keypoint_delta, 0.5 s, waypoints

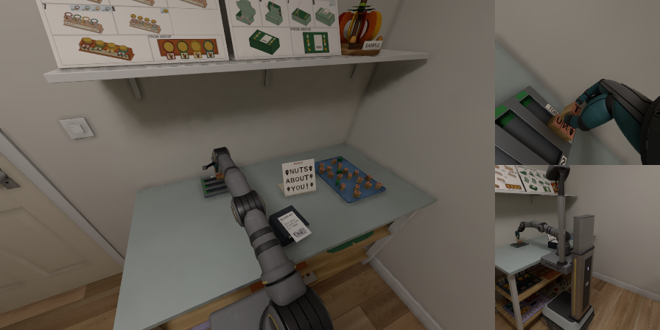R -169 591 725, -5 99 13, -35 -14 93, 10, tips 14 23 104, 13 55 105, 6 37 53. Base. Camera 676, 0 61 79, 100 0 0

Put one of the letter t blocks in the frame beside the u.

R503500501495498509502501489t501509498i501492498m500500500 B500526500
